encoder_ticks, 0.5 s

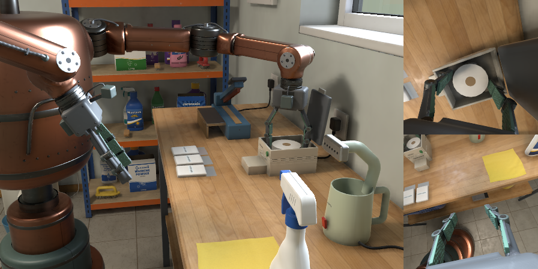R joints 110 66 -108 120 -96 37 -144, 504 -76 146, 36 36 -86, 71 -71 0, 80. L joints 73 60 -68 48 -89 86 -78, 683 444 78, 0 0 -100, 99 17 0, 98. Torso joints 427. Camera 1143 -666 524, -54 77 -33, 82 58 0
3298,2795,814,3416,959,2468,410,80,2876,2736,1274,2597,1037,3025,1163,98,427

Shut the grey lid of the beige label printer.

3298,2795,814,3416,960,2467,409,80,2951,2793,1275,2682,1001,3064,1216,58,427
